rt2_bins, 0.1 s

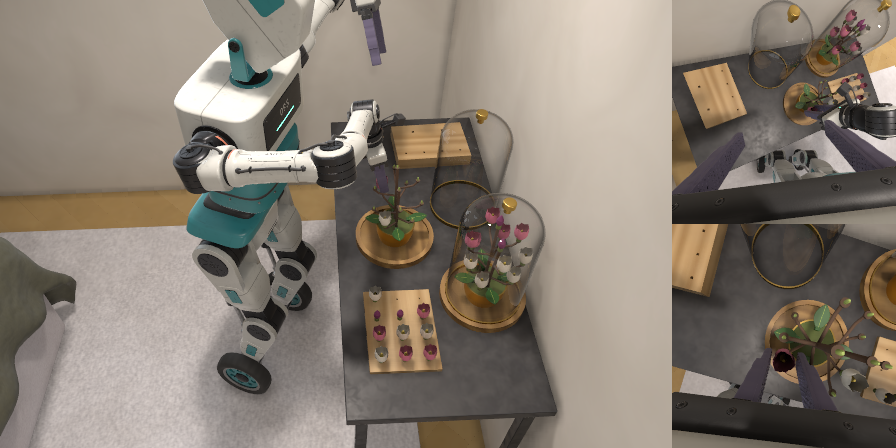R 368 124 175, 18 11 -98, 52 -85 0, 39. L 281 325 445, 33 -27 -90, 18 -92 34, 128. Base. Camera 677 -1008 1336, -24 61 -75, 93 36 -1

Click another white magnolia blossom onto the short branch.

0 128 128 136 128 128 128 177 128 128 128 128 128 128 0 128 128 128
